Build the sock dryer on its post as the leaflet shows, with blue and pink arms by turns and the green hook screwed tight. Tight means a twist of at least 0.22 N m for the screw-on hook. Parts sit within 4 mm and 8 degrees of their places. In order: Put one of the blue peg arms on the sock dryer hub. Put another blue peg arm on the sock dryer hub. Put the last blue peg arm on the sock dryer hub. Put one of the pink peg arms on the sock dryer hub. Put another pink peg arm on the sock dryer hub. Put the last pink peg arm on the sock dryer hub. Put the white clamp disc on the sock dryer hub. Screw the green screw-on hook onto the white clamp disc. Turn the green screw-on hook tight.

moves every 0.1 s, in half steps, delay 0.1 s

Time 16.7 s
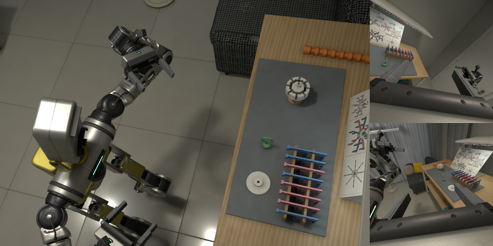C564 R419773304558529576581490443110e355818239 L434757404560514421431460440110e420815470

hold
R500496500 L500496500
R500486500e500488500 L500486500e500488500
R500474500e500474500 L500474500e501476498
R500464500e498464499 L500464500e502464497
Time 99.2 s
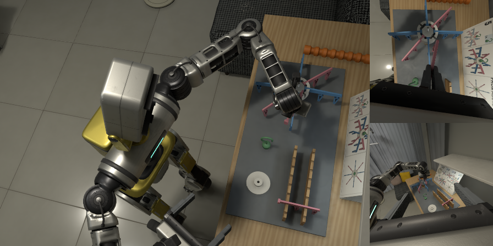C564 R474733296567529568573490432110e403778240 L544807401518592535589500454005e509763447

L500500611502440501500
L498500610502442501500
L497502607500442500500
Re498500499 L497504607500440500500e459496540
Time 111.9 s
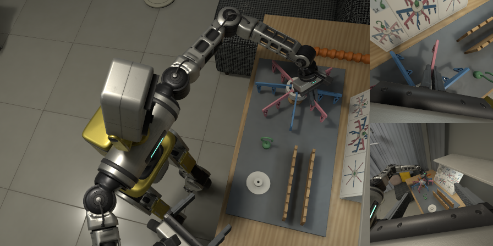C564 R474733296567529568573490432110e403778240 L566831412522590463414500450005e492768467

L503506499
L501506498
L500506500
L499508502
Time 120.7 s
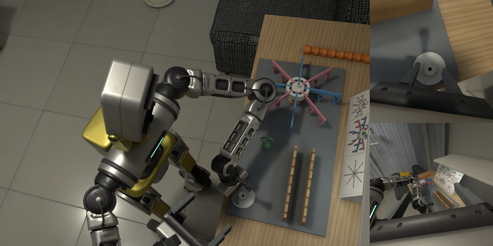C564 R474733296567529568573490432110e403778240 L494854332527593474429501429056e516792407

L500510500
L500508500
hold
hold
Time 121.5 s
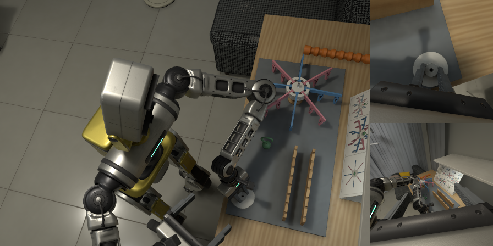C564 R474733296567529568573490432110e403778240 L494856332527593474430501429030e515793408

L500500500500500500490
L500500500500500500490
hold
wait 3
L500486500e506488499
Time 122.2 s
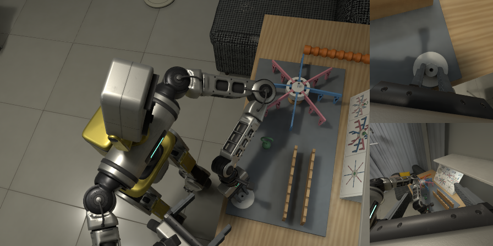C564 R474733296567529568573490432110e403778240 L494856332527593474429501429030e515793407

L500470500e508478498
L500444500
L500418500
L504402505500498500500
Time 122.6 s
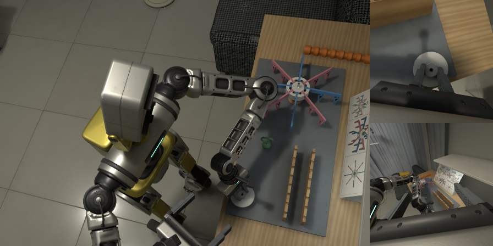C564 R474733296567529568573490432110e403778240 L494844332527593474429500429030e518787407

L507398512500496500500
L519404530500492500500e511444529
L533418551502486501500e508444556
L545446572502478501500
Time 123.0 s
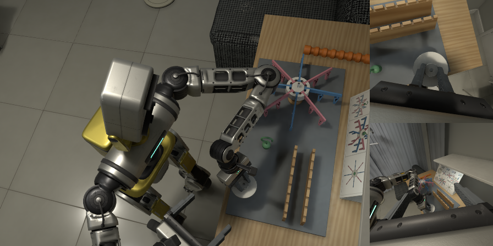C564 R474734296567529568573490432110e403778240 L497825337528593475433500426030e519778410

L555472586500474500500
L560488594500474500500
L560496594500472500500
L560500594500472500500
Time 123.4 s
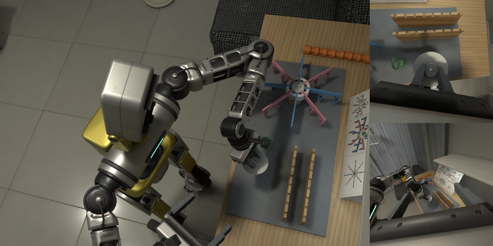C564 R474733296567529568573490432110e403778240 L509819356532593480448500414030e516772432

L560498594501472498500
L559498595503472499500
L560498594502472501500
L560498594500474500500
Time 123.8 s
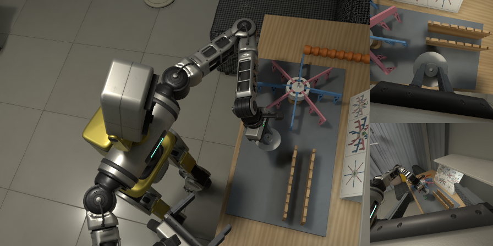C564 R474733296567529568573490432110e403778240 L522819377535593488468500405030e505770454

L559498595500474500500
L559496595500472500500
L560496594501472498500
L558498593501472498500
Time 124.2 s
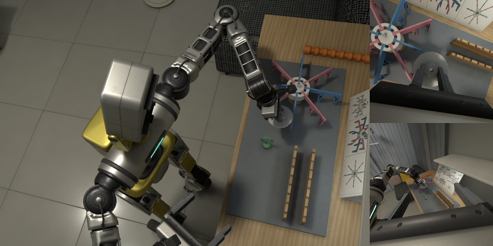C564 R474733296567529568573490432110e403778240 L534818399537593495488500401030e490767468

L557498594500472500500
L559500595500472500500
L556502591500474500500
L549506581501476498500
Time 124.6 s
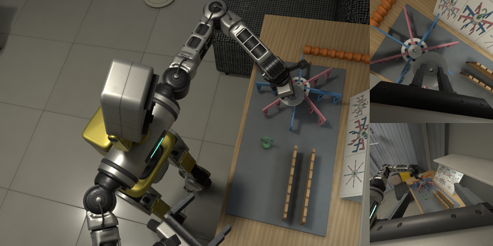C564 R474733296567529568573490432110e403778240 L547818420537593503509500400030e482765473

Re502500501 L540512569501480498500e492506504
L527516542501488498500
L514514522500494500500
L504512508
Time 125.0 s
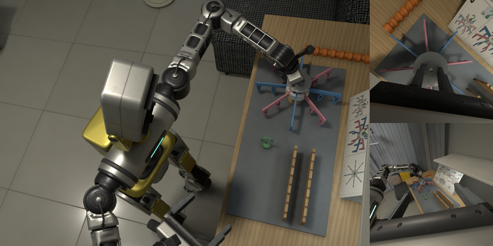C564 R474733296567529568573490432110e403778240 L555821432537593508522500402030e480765474

L500506500
hold
hold
L500500500
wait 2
L500504500
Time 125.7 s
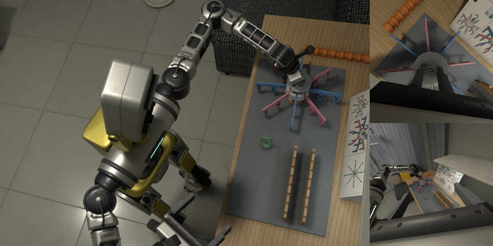C564 R474733296567529568573490432110e403779240 L555822433536593508522500402030e480765474

L498510499
L498510499
L500508500
L500506500
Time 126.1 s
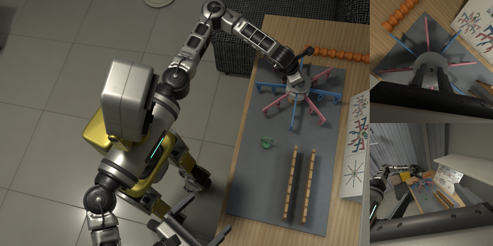C564 R474733296567529568573490432110e403779240 L555824433536593508522500402030e480765474

L500508500
L500510500
L500510500
L500510500
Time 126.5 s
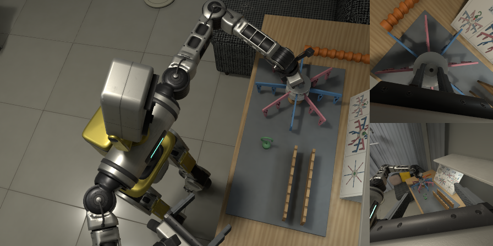C564 R474733296567529568573490432110e403779240 L555826433536593508522500402030e480765474

L500510500
L500510500
L500512500
L500512500
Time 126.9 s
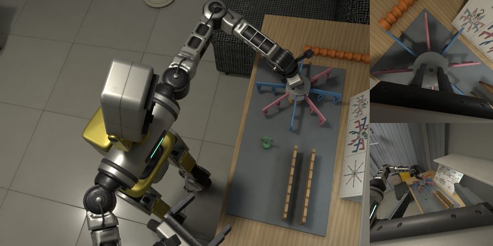C564 R474733296567529568573490432110e403779240 L555828433536593508522500402030e480765474

L500510500
L500510500
L500510500
L500506500
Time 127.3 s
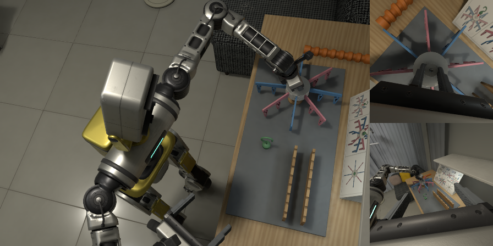C564 R474733296567529568573490432110e403779240 L555831433536593508522500402030e481766474

L500502500
hold
hold
L500502500500500500518
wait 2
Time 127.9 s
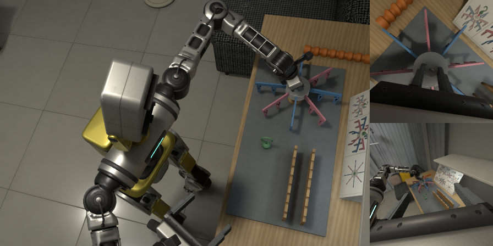C564 R474733296567529568573490432110e403779240 L555831433536593508522500402030e481766474

hold
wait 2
L500488500
L499472497
L488454485499498502500
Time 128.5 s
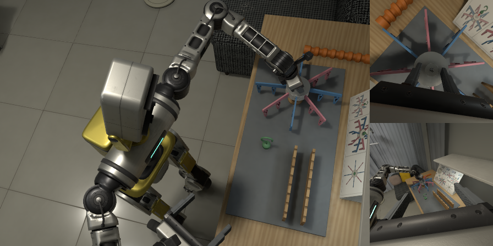C564 R474733296567529568573490432110e403779240 L555831433536593508522500402048e481765474

L476446467498494506500
L459462443498488513500
L443486420495486518500
L437500411494484520500
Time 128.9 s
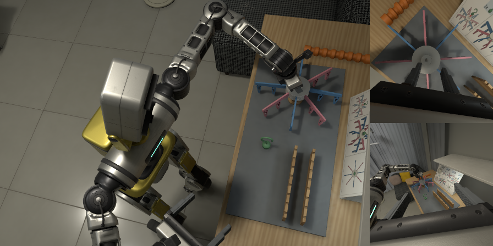C564 R474733296567529568573490432110e403779240 L550821425531595509527500404048e483766473

L435506410494484520500
L436510409493484522500
L436510409491484520500
L435516410492484519500e550506454
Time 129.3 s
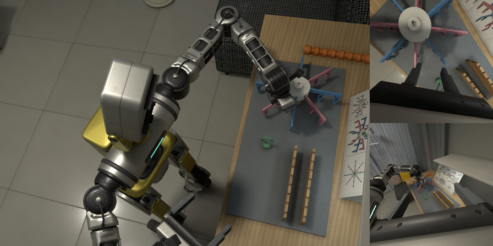C564 R474733296567529568573490432110e403779240 L536822405516599506538500408048e493768466

L439522412492484519500
L450530427493486514500
L463540448493490510500
L480536472496496507500
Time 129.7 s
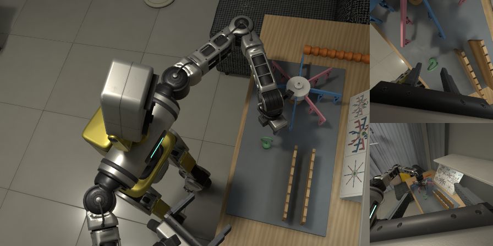C564 R474733296567529568573490432110e403778240 L523826387503600502549500413048e503770455

L494526491
L500516500
hold
L502502501
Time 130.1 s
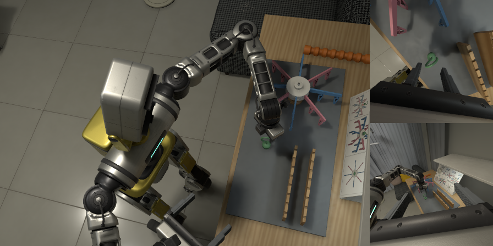C564 R474733296567529568573490432110e403778240 L520833383500600500550500414048e505772453

hold
L500500500
hold
L500500500
L500508500500502500500
L500518500500508500500
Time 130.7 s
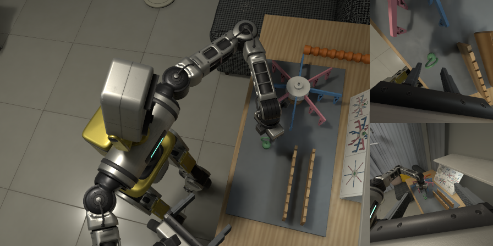C564 R474733296567529568573490432110e403779240 L520833383500600500550500414048e505772453

L498536499500514500500
L499554497500518500500
L501568498500518500500
L500574500500516500500
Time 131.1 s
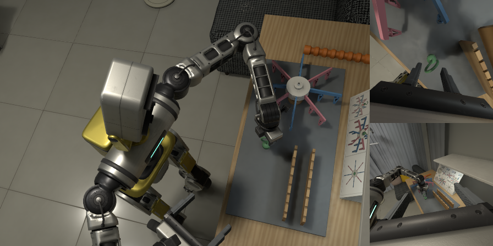C564 R474733296567529568573490432110e403779240 L520841383500600500542500409048e505775452

L498564499
L498548499
L500532500498500499500
L502520501
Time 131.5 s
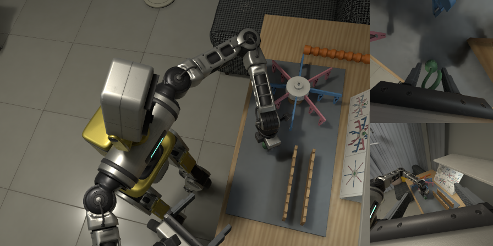C564 R474733296567529568573490432110e403778240 L520854383500600500536500407048e506779450

L500508500
L500502500
hold
L500500500500500500460
L500500500500500500460
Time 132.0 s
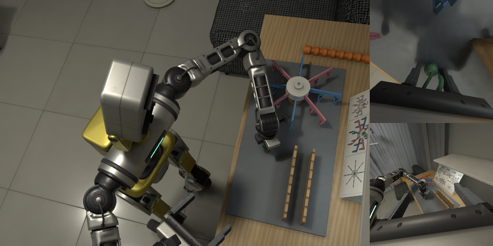C564 R474733296567529568573490432110e403778240 L520857383500600500535500407048e506780450

L500500500500500500460
hold
hold
hold
L500500500500500500460
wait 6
Le496510502
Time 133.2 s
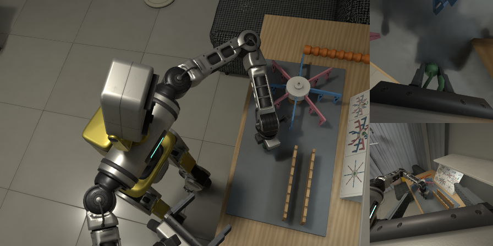C564 R474733296567529568573490432110e403779240 L520857383500600500535500407031e506780450

Le491526503
Le489526505
Le488528504
Le488528504
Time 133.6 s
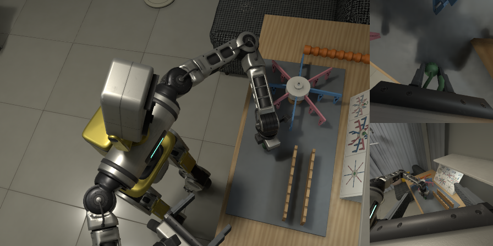C564 R474733296567529568573490432110e403779240 L520857383500600500536500407031e504784451

Le487530501
Le487530501
Le486534500
Le484536499
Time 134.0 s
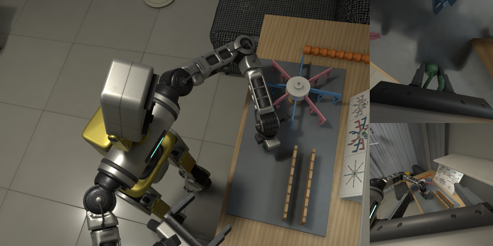C564 R474733296567529568573490432110e403779240 L520857383500600500535500407031e500792452

Le482536498
L500494500e487526498
L500482500
L500460500
